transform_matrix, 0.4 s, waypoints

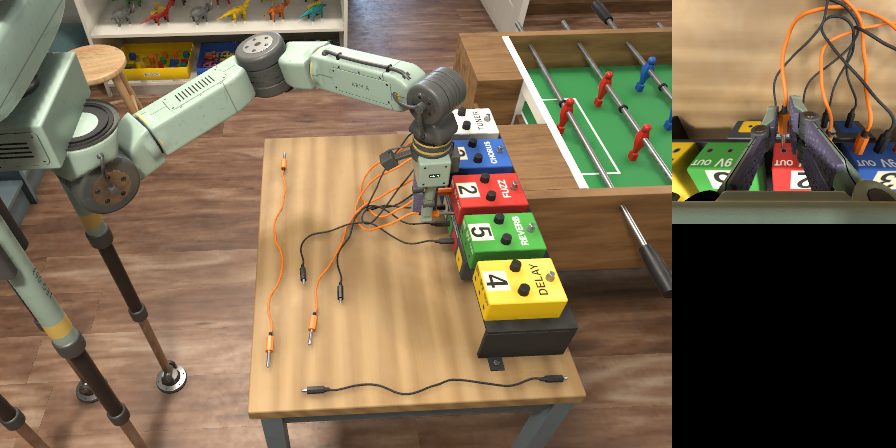R 802 -46 117, 5 0 -100, 3 100 0, 12. Base. Camera 583 -745 843, 5 68 -73, 100 -8 0
matrix: -0.998 0.032 0.047 0.802 0.032 0.999 -0.004 -0.046 -0.047 -0.003 -0.999 0.117; gripper: 0.012
base: 0.000 0.000 0.000

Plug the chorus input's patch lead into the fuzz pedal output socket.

matrix: -0.998 0.032 0.048 0.816 0.032 0.999 -0.003 -0.046 -0.048 -0.002 -0.999 0.117; gripper: 0.000
